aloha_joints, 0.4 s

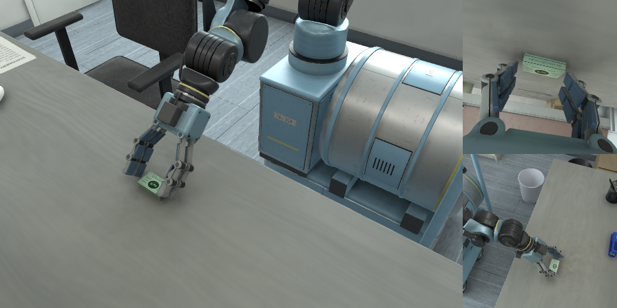R joints -98 29 133 -10 43 12, 170 842 34, 1 74 -67, -100 1 0, 80. Camera -261 1148 575, 45 -57 -69, -79 -61 -1
[-1.705, 0.499, 2.325, -0.169, 0.743, 0.210, 0.66]

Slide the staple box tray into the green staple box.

[-1.714, 0.406, 2.288, -0.181, 0.742, 0.223, 1.00]
